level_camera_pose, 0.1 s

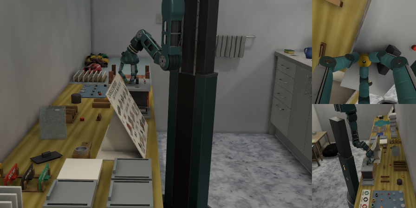R -127 441 2007, 0 100 0, 100 0 -10, 20, tips 0 -18 152, 16 9 152, -15 9 152. Base. Camera 620, 1 27 96, 100 -3 0
R468610752500600500600500490020t500500500i500500500m500500500 B500500500

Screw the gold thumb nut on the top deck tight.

R468610752500600500599500489020t500530482i466480472m536479470
